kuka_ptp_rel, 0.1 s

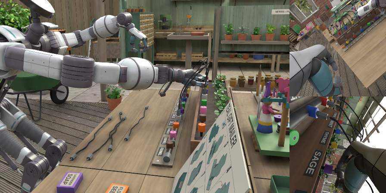R joints 121 22 -98 82 -7 -33 25, 1026 88 151, 95 -15 -26, 20 97 16, 0, tips 19 44 132, 28 69 135, 9 56 78. L joints 148 101 -93 117 91 -73 7, 564 556 237, -1 0 -100, -98 18 1, 10, tips 24 -37 133, 26 -80 135, 8 -54 93. Torso joints 288. Base. Camera 1030 -1326 499, -21 94 -28, 98 22 -1

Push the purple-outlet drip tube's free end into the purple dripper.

R: PTP_REL {A1 -0.03, A2 -0.14, A3 0.04, A4 -0.30, A5 0.00, A6 0.16, A7 -0.01}
R: GRIP(0.3)
L: GRIP(9.4)
